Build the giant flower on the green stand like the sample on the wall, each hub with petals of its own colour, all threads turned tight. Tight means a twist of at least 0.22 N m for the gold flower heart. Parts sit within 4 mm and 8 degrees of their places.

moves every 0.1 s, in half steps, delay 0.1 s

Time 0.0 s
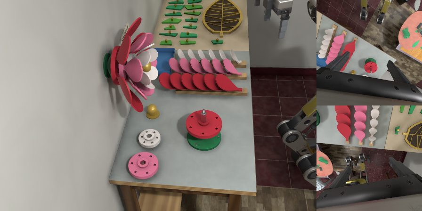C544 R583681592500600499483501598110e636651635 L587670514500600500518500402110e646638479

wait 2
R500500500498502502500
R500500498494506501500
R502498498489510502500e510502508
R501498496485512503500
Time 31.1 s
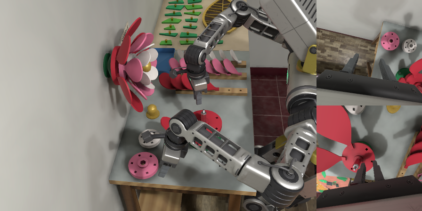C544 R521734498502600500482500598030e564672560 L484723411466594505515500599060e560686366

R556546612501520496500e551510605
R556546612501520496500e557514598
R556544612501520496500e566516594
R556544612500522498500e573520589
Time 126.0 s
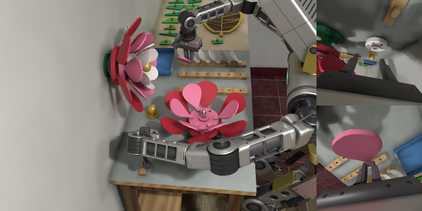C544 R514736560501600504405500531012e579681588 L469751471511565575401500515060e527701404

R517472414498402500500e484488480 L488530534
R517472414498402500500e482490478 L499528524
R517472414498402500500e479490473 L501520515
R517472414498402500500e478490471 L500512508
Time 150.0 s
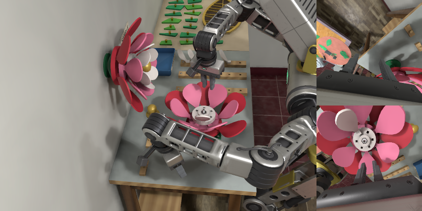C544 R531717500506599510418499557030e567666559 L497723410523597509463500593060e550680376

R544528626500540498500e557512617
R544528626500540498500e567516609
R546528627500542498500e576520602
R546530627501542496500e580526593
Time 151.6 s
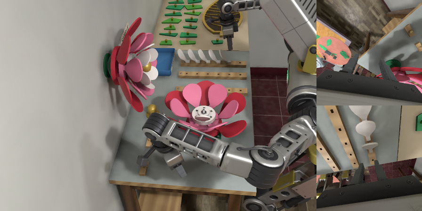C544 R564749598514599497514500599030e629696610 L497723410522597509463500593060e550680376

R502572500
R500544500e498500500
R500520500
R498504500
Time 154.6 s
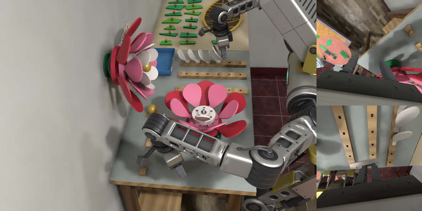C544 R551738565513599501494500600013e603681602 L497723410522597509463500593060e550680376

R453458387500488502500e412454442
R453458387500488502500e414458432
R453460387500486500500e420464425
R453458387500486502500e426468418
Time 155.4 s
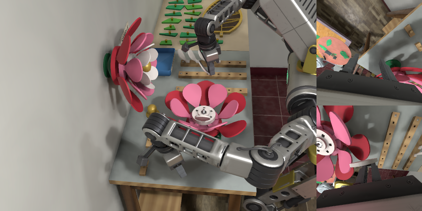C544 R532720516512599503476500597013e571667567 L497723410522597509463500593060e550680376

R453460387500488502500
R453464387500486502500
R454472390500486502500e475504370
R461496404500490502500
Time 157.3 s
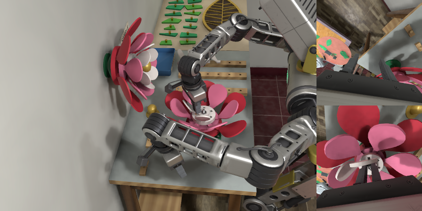C544 R517731478510599504462500592013e558677532 L497723410522597509463500593060e550680376

R500510500
R500510500
R500510500
R500510500
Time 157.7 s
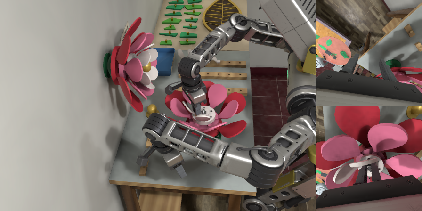C544 R517733478510599504462500592013e557678532 L497723410522597509463500593060e550680376

R500510500
R500510500
R500510500
R500508500
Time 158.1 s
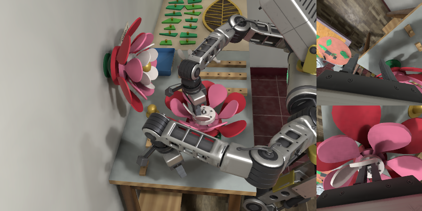C544 R517736478510599504462500592013e557679532 L497723410522597509463500593060e550680376

hold
hold
hold
R500500500500500500510
R500500500500500500507
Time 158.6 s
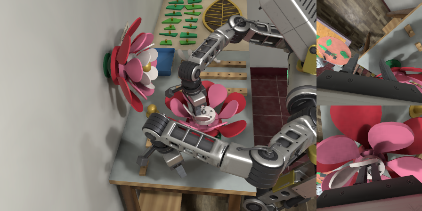C544 R517736478510599504462500592013e557679532 L497723410522597509463500593060e550680376

hold
hold
R500488500
R500470500
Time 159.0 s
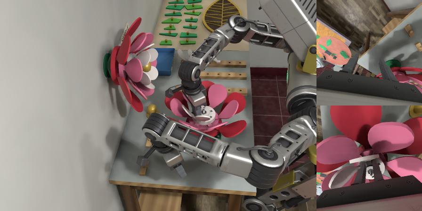C544 R517736478510599504462500592020e557679532 L497723410522597509463500593060e550680376

R500442500500502500500
R500416500500504498500e516462481
R505412513500508498500
R513430536500512500500
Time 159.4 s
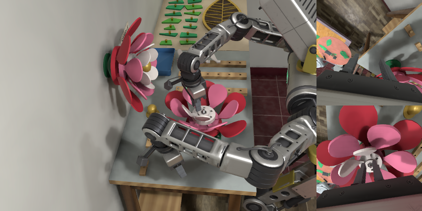C544 R517722478511599504464500593020e560672530 L497723410522597509463500593060e550680376

R520464568500514500500
R528496598500514498500
R534518618500516498511e526488624
R537528623500516498500e537494623
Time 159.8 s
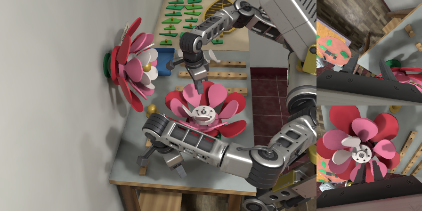C544 R521716495511599503474500596020e564668551 L497723410523597509463500593060e550680376

R537532621500514498500e543504616
R537534621500512498500e548512609
R537534621500512498500e554518602
R535534620500514498500e558522592
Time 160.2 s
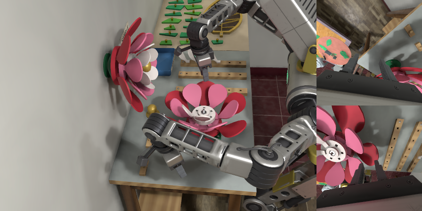C544 R529723521512599502484500599031e574670576 L497723410523597509463500593060e550680376

R535534620500514498500e563524585
R535534620500512498500e569526578
R537534621500512498500e571530571
R536534618500514498500e572532563
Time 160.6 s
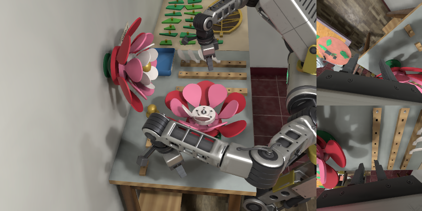C544 R536730547513599500493501600031e589675593 L497723410522597509463500593060e550680376

R536534618500514498500e572536554
R535534620502514498500e572536546
R537534621502512498500e570534538
R537534621500512498500e567532531
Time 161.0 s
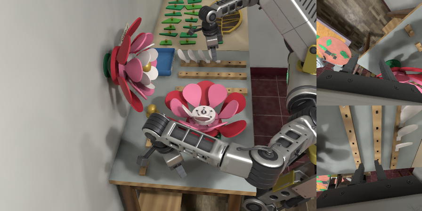C544 R544738573514599499504500600031e605683604 L497723410523597509463500593060e550680376

R535538614500514498500
R531548605500512498500
R523560581502508500500
R513574546502504500500
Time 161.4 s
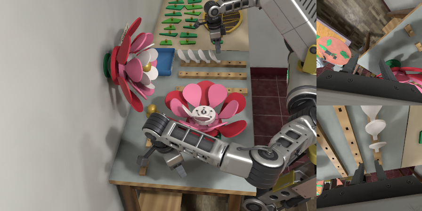C544 R550747597515599497513501599031e615691608 L497723410522597509463500593060e550680376

R504576517502502500500
R501562504
R502540498
R500518498
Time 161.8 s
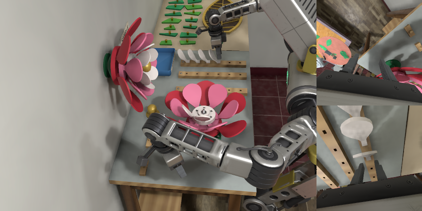C544 R552761601514599498514500599031e615695609 L497723410522597509463500593060e550680376

hold
R498500500
hold
hold
R500508498e494496499
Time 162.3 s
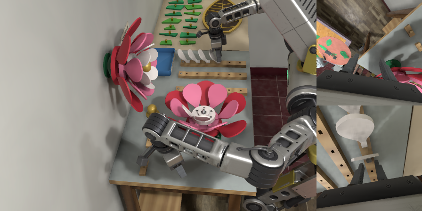C544 R552763601514599498514500599031e615695609 L497723410522597509463500593060e550680376

R500518498e496498499
R502522498e498500500
R502520500e498502500
R500510500e500502500
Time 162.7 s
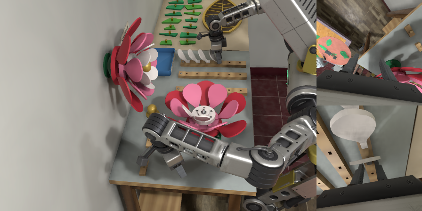C544 R552767600514599498514500599031e614695608 L497723410522597509463500593060e550680376

R500504500500500500478
R500502500
hold
hold
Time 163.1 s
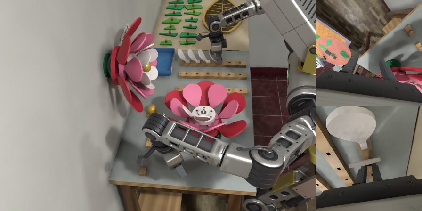C544 R552767600514599498514500599014e614695608 L497723410522597509463500593060e550680376

R500498500
R498484500
R498468500
R496452501500496500500
R498442502498492500500
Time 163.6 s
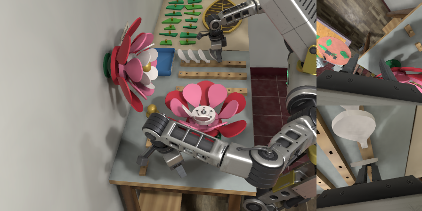C544 R552763600514599498514500599013e615694608 L497723410522597509463500593060e550680376

R498428498498474500500
R497418487500454500500
R491420457500436500500
R484428423500428502500e474464488
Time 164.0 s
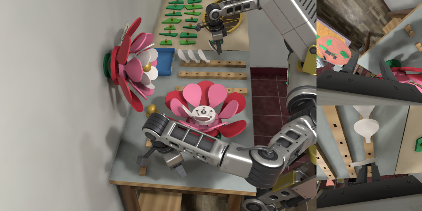C544 R551747598514599501489500599012e615690608 L497723410522597509463500593060e550680376

R479442397500428502500e463460484
R478454385500432500500e450458477
R476462382500434500500
R474464382498436502500
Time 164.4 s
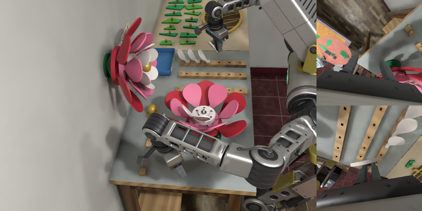C544 R547735576511599509440500580012e604681603 L497723410523597509463500593060e550680376

R477464380498436502500
R477466380498436500500e429464450
R475466380498436500500e431462442
R475464380498436502500e432466436
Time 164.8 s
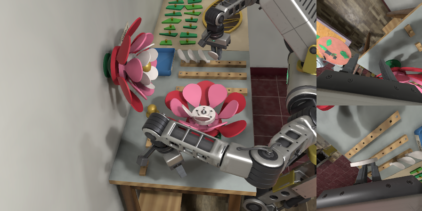C544 R542728550506599512410500543012e589673592 L497723410522597509463500593060e550680376

R477464380498436502500e435472431
R475464380498436502500e436476425
R475464378498436502500e440478417
R475464378498436500500e445482412
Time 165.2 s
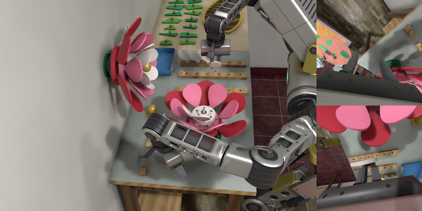C544 R537720524500599513400500496012e576667576 L497723410522597509463500593060e550680376

R477464378498436500500e450486407
R475466378498436500500e458490403
R475470378498434502500e462494400
R476478382498436502500e469500399
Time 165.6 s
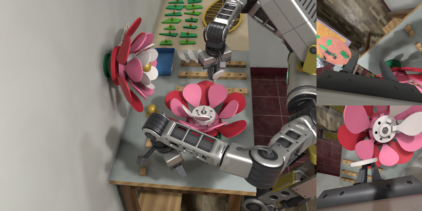C544 R533712498495599510413501450012e566665554 L497723410522597509463500593060e550680376

R479502397498444502500e474512413
R483532419500456502500e477522434
R489564455500476502500e480532469
R495586485500492500500e480538496
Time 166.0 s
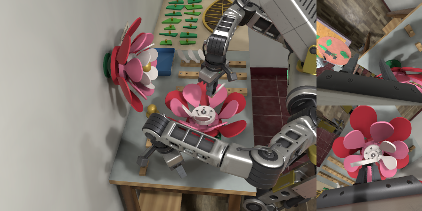C544 R529715477491599508438501422012e561669540 L497723409522597509463500593060e550680376

R498580500498498500500e484534509
R500556500
R500532500
R500516502
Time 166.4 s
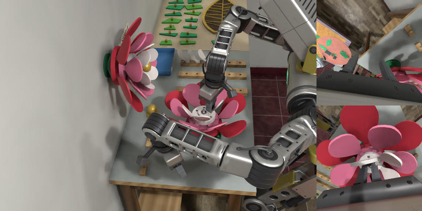C544 R529730476491599506439500420012e558675541 L497723410522597509463500593060e550680376

hold
hold
R500500500
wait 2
R500502500
R500506500
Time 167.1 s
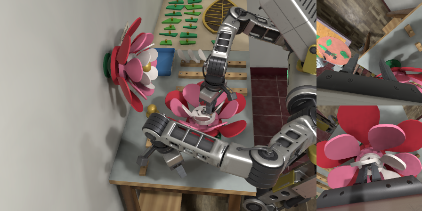C544 R529731476491599506439500421012e558675541 L497723410522597509463500593060e550680376

R500510500502500500500
R500510500
R500510500
R500510500
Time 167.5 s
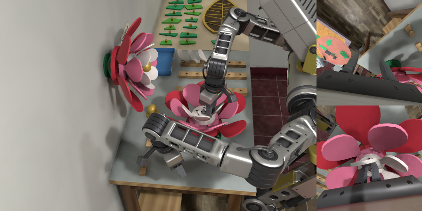C544 R529733476491599507439500421012e558676541 L497723410522597509463500593060e550680376

R500510500
R500510500
R500510500
R500510500
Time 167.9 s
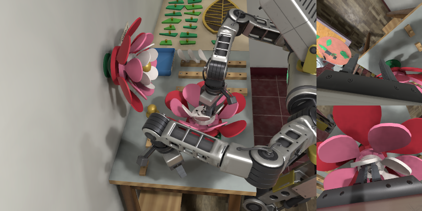C544 R529735476491599507439500421012e557677541 L497723410522597509463500593060e550680376

R500508500
hold
hold
hold
R500500500500500500510
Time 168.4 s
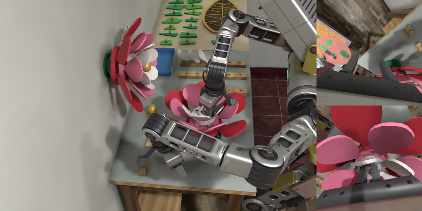C544 R529736476491599507439500421012e557678541 L497723410522597509463500593060e550680376

R500500500500500500507
hold
hold
R500488500
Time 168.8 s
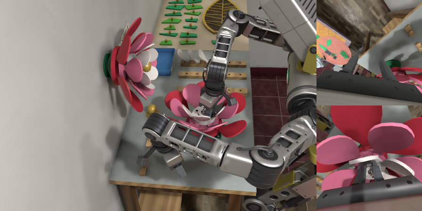C544 R529736476491599507439500421019e557678541 L497723410522597509463500593060e550680376

R500470500
R500442500500510500500
R500414502500526500500e519456488
R501412515500542500500e524450495
